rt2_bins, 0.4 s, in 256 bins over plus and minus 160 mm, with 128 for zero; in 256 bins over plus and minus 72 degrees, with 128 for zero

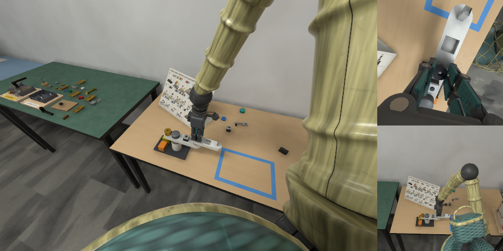R 555 -190 171, 1 1 -100, -83 55 0, 27. Base. Head -16 45. Camera 128 -23 697, 68 -19 -71, -27 -96 0

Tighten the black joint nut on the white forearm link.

0 128 128 128 128 128 106 160 128 128 128 128 128
